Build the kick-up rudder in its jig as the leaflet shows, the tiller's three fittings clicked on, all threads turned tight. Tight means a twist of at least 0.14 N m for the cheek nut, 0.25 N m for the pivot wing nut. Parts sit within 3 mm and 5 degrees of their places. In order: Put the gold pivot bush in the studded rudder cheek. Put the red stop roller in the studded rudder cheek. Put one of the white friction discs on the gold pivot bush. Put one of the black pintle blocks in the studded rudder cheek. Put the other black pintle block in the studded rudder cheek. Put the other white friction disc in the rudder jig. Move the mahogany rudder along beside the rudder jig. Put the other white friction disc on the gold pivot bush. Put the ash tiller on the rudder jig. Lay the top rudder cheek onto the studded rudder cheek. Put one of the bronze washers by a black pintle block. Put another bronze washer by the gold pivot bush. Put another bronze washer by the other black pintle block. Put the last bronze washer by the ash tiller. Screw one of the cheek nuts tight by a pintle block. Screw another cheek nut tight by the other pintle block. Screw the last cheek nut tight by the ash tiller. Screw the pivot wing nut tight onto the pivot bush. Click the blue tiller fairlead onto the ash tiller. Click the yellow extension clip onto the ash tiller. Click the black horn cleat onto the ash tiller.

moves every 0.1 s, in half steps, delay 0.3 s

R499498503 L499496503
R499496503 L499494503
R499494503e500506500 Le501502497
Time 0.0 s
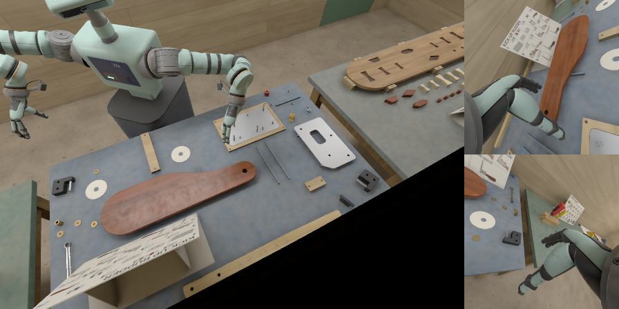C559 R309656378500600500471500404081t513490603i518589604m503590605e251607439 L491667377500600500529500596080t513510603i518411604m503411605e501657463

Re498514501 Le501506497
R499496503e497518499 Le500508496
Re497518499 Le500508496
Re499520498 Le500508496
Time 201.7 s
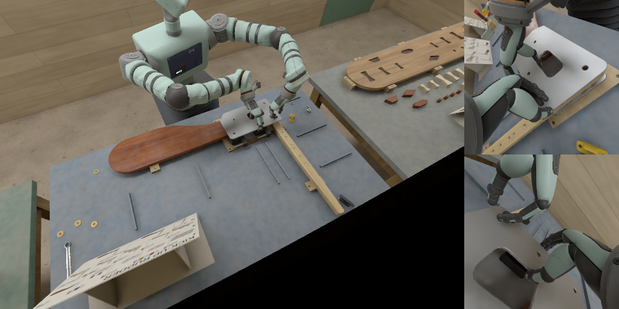C559 R521694408506599486543485411055t513508605i517576605m504576605e444640398 L546690419522597513584474547012t513473604i518449605m503448605e548645493

R496502502 L496506502
R496502502 L496506502i500499499
R496504502 L496508502
R496504500 L496508500i501498500
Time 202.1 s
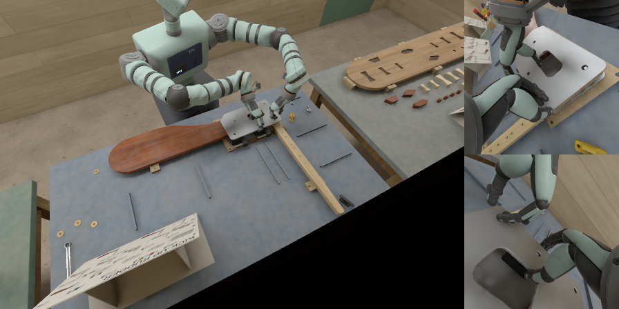C559 R521696408506599486543485411055t513508605i517576605m504576605e444642398 L546692419522597513584474547012t513473604i518449605m503448605e549646494

R496506500t501524495i500483499m499490500 L497508499
R497504499 Li500499501
hold
L496496502
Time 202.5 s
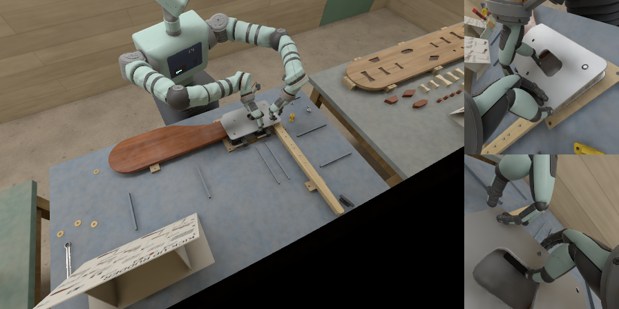C559 R521698408506599486543485411055t513509604i517575605m504576605e444643398 L545694419523597513584474547013t513473604i518448605m503449605e548647494

Rm501493500 Li500501500
hold
hold
R497496499 L498498501
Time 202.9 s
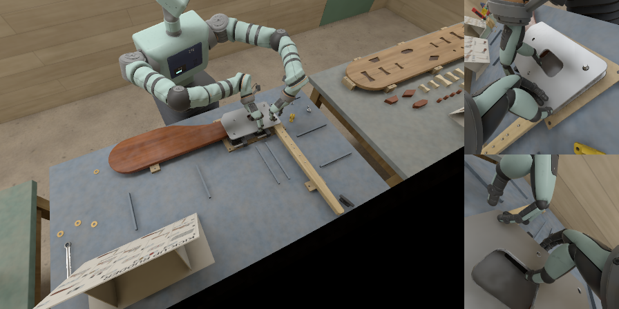C559 R521698408506599487543485411055t513508604i517575605m503575606e445643398 L545695419523597513584474547013t513473604i518448605m503449605e549647494

R497498499 L498500501
R497498499 L496502502
R497498499 L496502500
R497500499
L498500501
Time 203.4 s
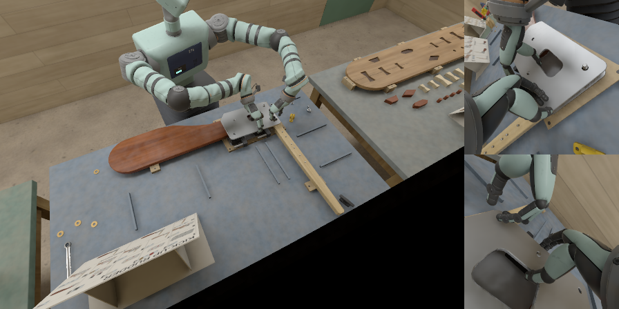C559 R521699408506599487543485411054t513508604i517575605m504575606e445643398 L546695419523597513584474547012t513473604i518448605m503449605e549648494

hold
hold
hold
R497498499500500500500t500513499i500492500m500496500
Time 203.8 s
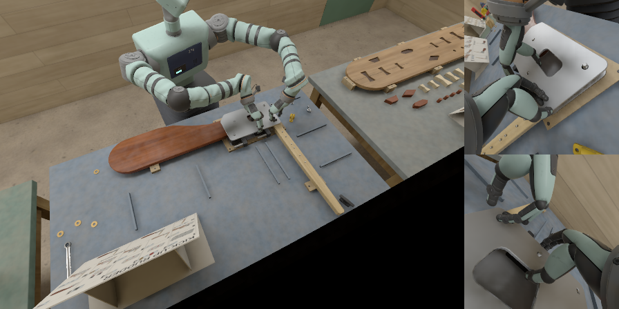C559 R521700408506599486543485411054t513508604i517575605m504575606e445644398 L546696419522597513584474547012t513473604i518449605m503449605e548648494

Rt500501500i500500501m500499500
Rt500499500i500501500m500501500
Rt500499500i500502500m500502500
Ri500502500m500503500
